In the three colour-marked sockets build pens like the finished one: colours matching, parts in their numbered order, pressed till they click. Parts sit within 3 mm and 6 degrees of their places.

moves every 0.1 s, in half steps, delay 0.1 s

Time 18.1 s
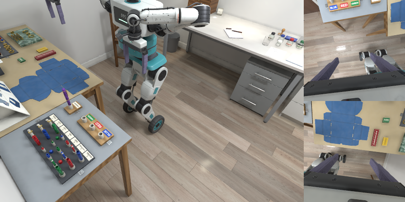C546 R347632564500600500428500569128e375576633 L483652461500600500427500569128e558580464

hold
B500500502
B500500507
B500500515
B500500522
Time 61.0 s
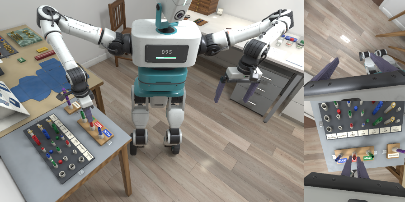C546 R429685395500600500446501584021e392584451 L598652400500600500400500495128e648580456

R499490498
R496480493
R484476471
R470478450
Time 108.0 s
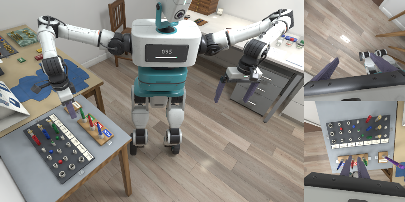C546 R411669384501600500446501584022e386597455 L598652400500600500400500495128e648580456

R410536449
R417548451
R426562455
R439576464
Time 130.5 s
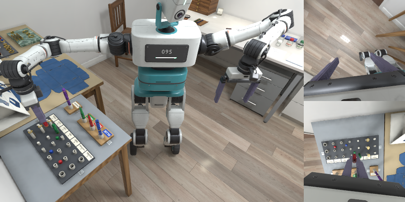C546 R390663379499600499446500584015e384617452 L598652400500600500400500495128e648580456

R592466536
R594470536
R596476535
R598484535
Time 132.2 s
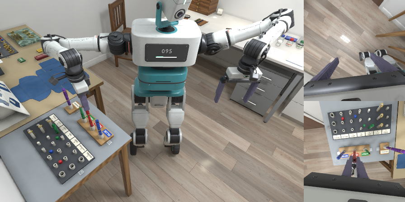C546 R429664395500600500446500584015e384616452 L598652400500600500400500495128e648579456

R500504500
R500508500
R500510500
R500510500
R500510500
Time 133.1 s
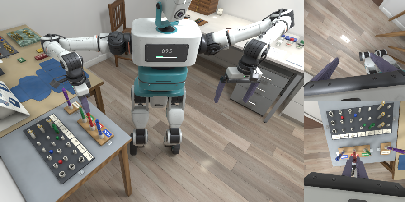C546 R429668395500600500446500584015e384616453 L598652400500600500400500495128e648579456

R500510500
R500512500
R500512500
R500510500
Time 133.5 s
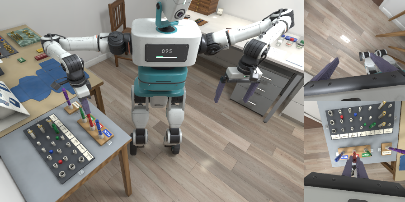C546 R429671395500600500446500584015e384616453 L598652400500600500400500495128e648579456

R500510500
R500512500
R500512500
R500512500
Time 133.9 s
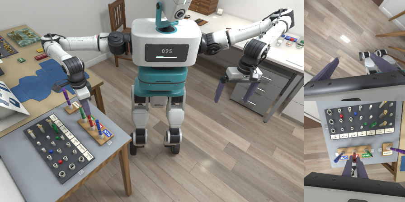C546 R429674395500600500446500584015e383616454 L598652400500600500400500495128e648579456

R500510500
R500510500
R500512500
R500512500
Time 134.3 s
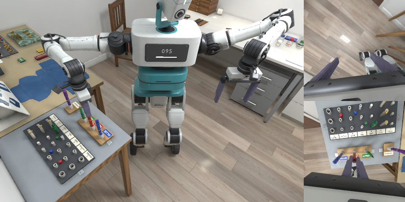C546 R429676395500600500446500584015e383616454 L598652400500600500400500495128e648579456

R500512500
R500510500
R500514500
R500518500
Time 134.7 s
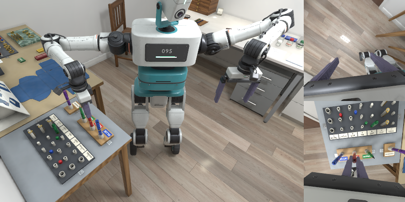C546 R429677394500600499446501584015e383616454 L598652400500600500400500495128e648579456

R500522500
R500526500
R500502500
hold
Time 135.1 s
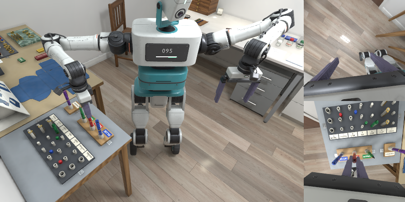C546 R429677395500600500446500584015e383616454 L598652400500600500400500495128e648579456

hold
R500502500
hold
hold
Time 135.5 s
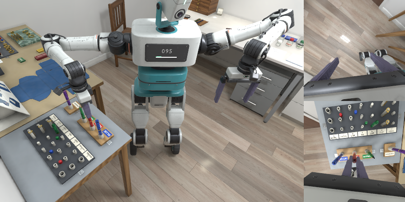C546 R429677394500600500446500584015e383616454 L598652400500600500400500495128e648579456

R500502500500500500514
hold
hold
hold
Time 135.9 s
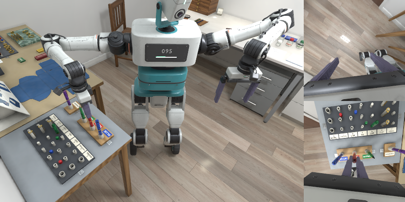C546 R429677394500600500446500584021e383616454 L598652400500600500400500495128e648579456

hold
hold
R500492500
R500478500
R498460501
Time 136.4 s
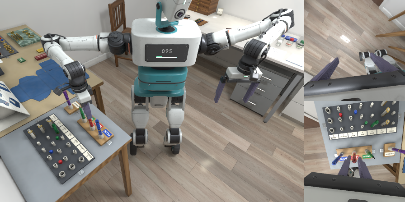C546 R429676394500600500446500584029e383616454 L598652400500600500400500495128e648579456

R492442500
R479440497
R459454494
R434478492
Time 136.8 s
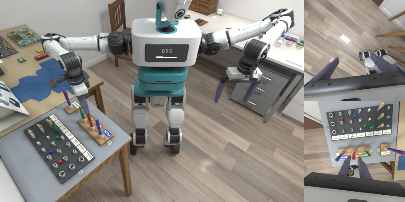C546 R426665394500600499446501584029e383615455 L598652400500600500400500495128e648579456

R415502489
R404522488
R401538486
R406550487
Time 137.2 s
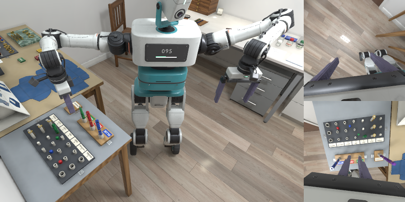C546 R407666391501600500446501584029e383612462 L598652400500600500400500495128e648579456

R412560488
R421566490
R433572490
R455572493
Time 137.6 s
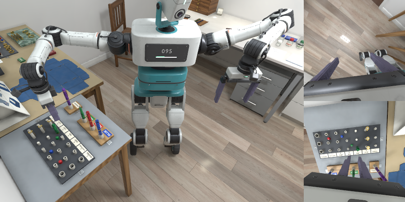C546 R389680389501600500446500584029e383611464 L598652400500600500400500495128e648579456

R481566497
R496554499
R502540499
R502526499
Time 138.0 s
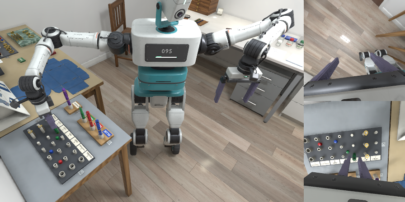C546 R384693388500600500446500584029e383612462 L598652400500600500400500495128e648579456

R500514500
R500506500
R500502500
hold
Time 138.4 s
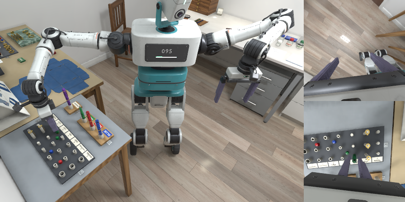C546 R385696388500600500446500584029e383612462 L598652400500600500400500495128e648579456

hold
R500500500500500500471
hold
hold
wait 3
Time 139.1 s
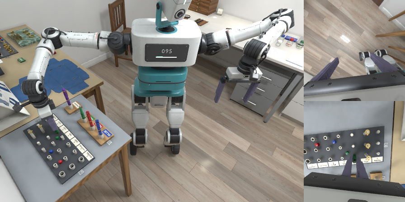C546 R385696388500600500446500584015e383612462 L598652400500600500400500495128e648579456

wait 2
R500494500
R500480500
R500458500
R500436500
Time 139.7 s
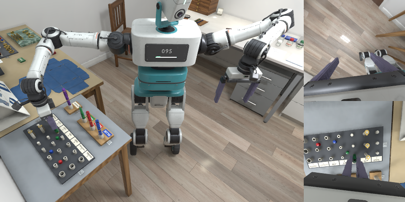C546 R385693388500600500446500584015e383612462 L598652400500600500400500495128e648579456

R505418503
R515410509
R530410519e500500515
R547418529
